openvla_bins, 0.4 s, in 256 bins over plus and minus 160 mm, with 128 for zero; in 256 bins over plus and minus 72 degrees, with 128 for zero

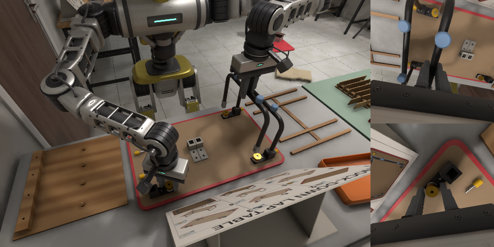R -48 179 593, 2 69 72, -96 -19 21, 33. L 182 -90 601, 2 69 72, -95 24 -21, 13. Base. Camera 591, -2 -69 -72

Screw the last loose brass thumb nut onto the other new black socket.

128 128 128 127 69 66 77 128 128 128 128 128 128 0 128 128 128
